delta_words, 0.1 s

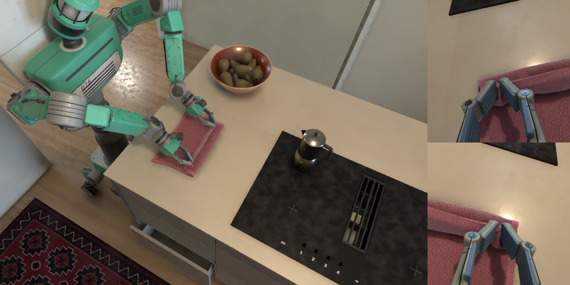R -102 1125 660, 68 65 -32, -43 0 -90, 5. L -6 1122 854, 68 65 -33, -44 0 -90, 5. Base. Camera 1166, 0 83 56, 100 0 0

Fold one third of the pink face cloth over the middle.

R left 7 down 5 away 1 tipright 1 open 15 L left 6 down 6 away 4 tipright 1 open 15 B500500500
